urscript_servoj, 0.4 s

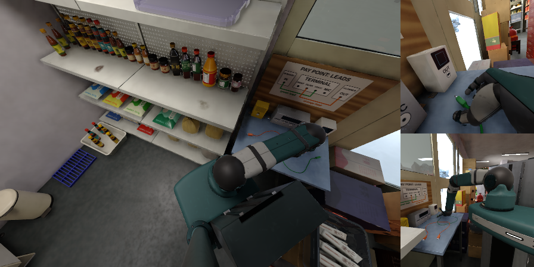R joints 94 82 75 -40 68, 51 -728 13, 52 -65 -55, -78 -62 0, 28, tips 15 17 125, 15 76 125, 6 43 74. Torso joints 731. Base. Camera 0 142 867, 46 -23 -86, -45 -89 0
servoj([1.6344, 1.4253, 1.3050, -0.7032, 1.1923])
rq_move(181)
set_thumb([0.015, 0.017, 0.125])
set_index([0.015, 0.076, 0.125])
set_middle([0.006, 0.043, 0.074])
set_torso([0.731])
set_base([0.000, 0.000, 0.0000])

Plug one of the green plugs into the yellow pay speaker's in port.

servoj([1.6348, 1.4304, 1.2957, -0.6992, 1.1921])
rq_move(202)
set_thumb([0.015, 0.023, 0.124])
set_index([0.015, 0.071, 0.125])
set_base([0.000, 0.000, -0.0002])
